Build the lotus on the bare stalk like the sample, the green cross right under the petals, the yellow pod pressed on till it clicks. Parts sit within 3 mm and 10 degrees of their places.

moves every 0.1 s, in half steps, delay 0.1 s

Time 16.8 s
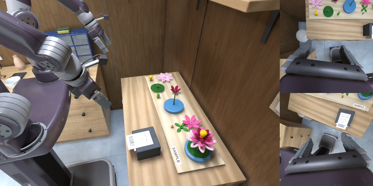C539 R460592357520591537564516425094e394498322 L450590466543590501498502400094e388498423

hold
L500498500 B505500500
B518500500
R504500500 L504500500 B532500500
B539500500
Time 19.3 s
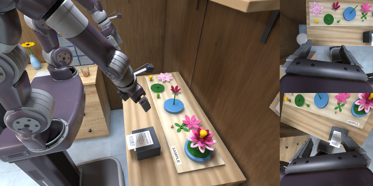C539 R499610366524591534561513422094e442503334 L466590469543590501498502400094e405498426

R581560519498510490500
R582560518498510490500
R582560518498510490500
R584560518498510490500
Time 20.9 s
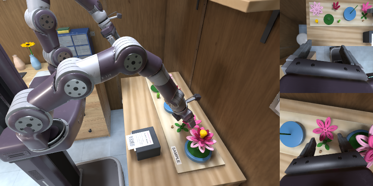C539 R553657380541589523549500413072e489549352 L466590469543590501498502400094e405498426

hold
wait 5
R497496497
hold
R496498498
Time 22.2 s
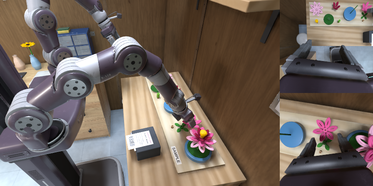C539 R553657380541588523549500413072e489550352 L466590469543590501498502400094e405498426

R503536503
R504540506500502500500
R505528504
R504514502
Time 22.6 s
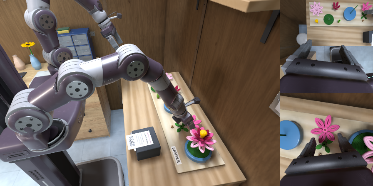C539 R553665381541589522548500412072e491557353 L467590469543590501498502400094e405498426

R500504500
hold
hold
R498498499501500498480
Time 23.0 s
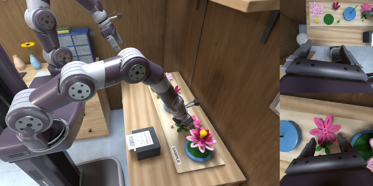C539 R554666381541589522548500412072e491558354 L466590469543590501498502400094e405498426

hold
hold
hold
hold
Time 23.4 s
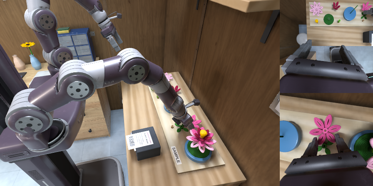C539 R554666382542588522548500412057e491558353 L467590469543590501498502400094e405498426

R499498497500500500493
R499498497500500500504
hold
hold
hold
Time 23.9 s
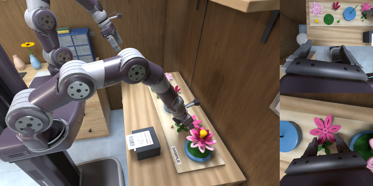C539 R554666381541588522548500412057e491558353 L467590469543590501498502400094e405498426

hold
R496484498
R493468497
R478454495
R459446489
R437448480502502501500
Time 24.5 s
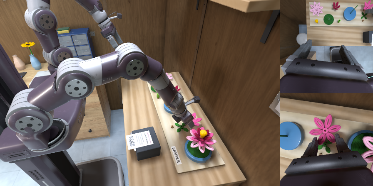C539 R551659381542588522548499412057e487549352 L467590469543590501498502400094e405498426

R419456470
R410462457499502502500
R406468445499504502500
R413476430499506502500
